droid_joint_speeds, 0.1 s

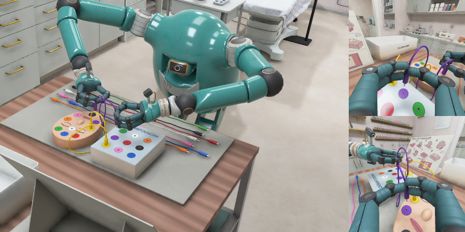R joints 125 73 -113 108 113 21 76, 641 -64 136, 63 76 -13, 77 -63 6, 0, tips 0 -9 130, 12 5 129, -12 10 132. L joints 110 68 -86 94 -67 -3 -103, 699 51 154, 64 -75 -16, -75 -66 5, 0, tips 0 9 129, 12 -5 130, -12 -12 130. Torso joints 391. Base. Camera 1681 721 912, -77 -36 -53, -47 88 9

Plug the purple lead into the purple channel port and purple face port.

[-0.25, -0.08, 0.10, -0.08, -0.23, 0.26, 0.15, 1.00, 0.000, -0.015, 0.010, 0.000, 0.010, 0.005, 0.000, 0.010, 0.005, 0.05, -0.05, -0.24, 0.03, 0.19, -0.34, -0.09, 1.00, 0.000, 0.010, 0.010, 0.000, -0.010, 0.010, 0.000, -0.010, 0.005, 0.000, 0.000, 0.000, 0.00]
